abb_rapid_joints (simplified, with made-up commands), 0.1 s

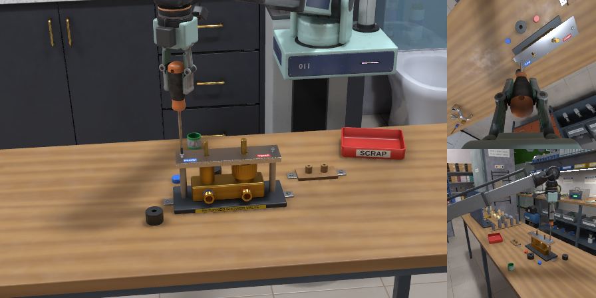R joints 30 108 245 245 0 -108 2, 831 -456 276, 0 0 -100, 53 85 0, 30. Torso joints 503. Base. Camera 2130 -461 798, -89 6 -46, 8 100 -2
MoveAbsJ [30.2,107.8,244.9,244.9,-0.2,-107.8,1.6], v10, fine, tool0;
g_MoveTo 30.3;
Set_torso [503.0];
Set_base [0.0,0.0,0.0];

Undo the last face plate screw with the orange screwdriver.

MoveAbsJ [30.2,107.8,245.7,245.7,-0.2,-107.9,37.1], v40, fine, tool0;
g_MoveTo 21.3;
Set_base [0.0,0.1,0.0];
